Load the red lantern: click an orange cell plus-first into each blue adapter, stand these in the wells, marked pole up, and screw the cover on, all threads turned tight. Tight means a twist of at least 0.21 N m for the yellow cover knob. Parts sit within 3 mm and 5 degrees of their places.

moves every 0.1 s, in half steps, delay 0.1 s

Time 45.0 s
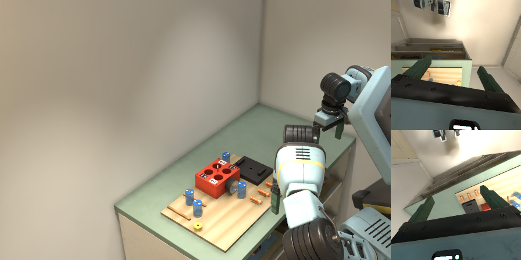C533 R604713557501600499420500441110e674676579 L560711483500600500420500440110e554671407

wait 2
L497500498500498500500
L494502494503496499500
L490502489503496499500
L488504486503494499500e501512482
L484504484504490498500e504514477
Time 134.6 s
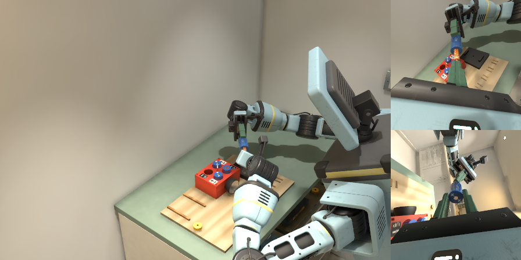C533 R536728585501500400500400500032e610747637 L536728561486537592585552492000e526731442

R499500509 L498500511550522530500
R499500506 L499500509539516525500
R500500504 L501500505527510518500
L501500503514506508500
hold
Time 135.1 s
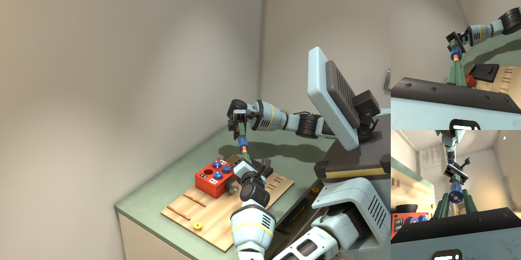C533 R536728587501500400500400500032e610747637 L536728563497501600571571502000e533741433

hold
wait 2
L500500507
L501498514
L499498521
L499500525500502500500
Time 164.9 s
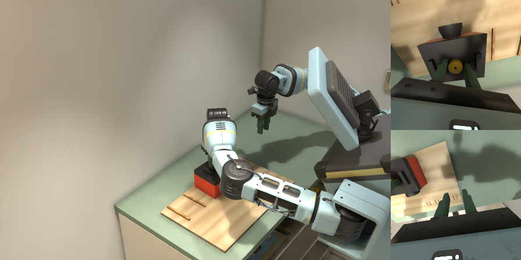C533 R560739618499600499568501573030e626704652 L512759588501600501408501461038e524713513

L500498500499494502500
L500498500499476502500
L500500500500442500500
L500500500502412501500
L500500500502396501500
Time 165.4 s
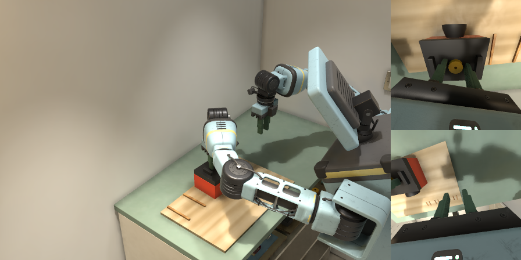C533 R560739618499600499568501573030e626704652 L512759588500600500419500441041e524713513

L500498500502390501500e501488498
L500500500502388501500
L500500500502388501500
L500500500500388500500
L500500500503388499500
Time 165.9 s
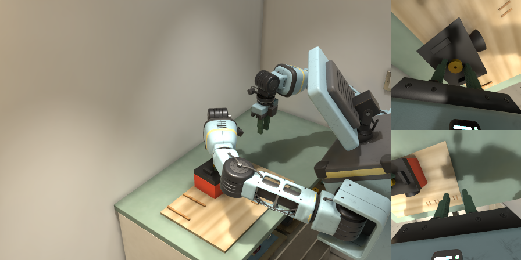C533 R560739618500600499568501573030e626704652 L512759588500600500510500400041e524711513

L500500500502388501500
L500500500502388501500
L502498501502390501500
L500500500502390501500e501490498
L500500500502388501500
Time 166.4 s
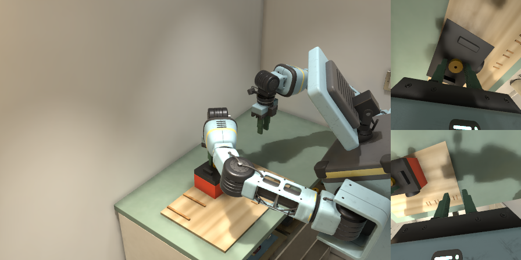C533 R560739618500600499568501573030e626704652 L512759588500600500591500459041e525710513

L500500500502388501500
L500500500502388501500
L500500500502388501500
L500500500502388501500
L500500500502388501500e501490498
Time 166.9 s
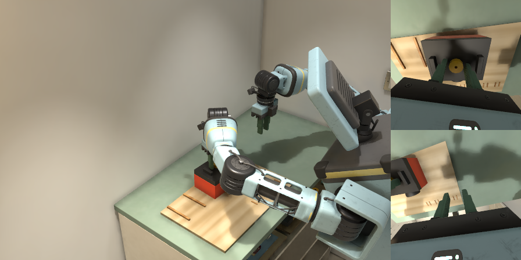C533 R560739618499600499568501573030e626704652 L512759588500600500580500560041e525709513

L500500500502388501500
L500500500502390501500
L500502500501390498500
L500500500503388499500e503488499
L498500499502388501500
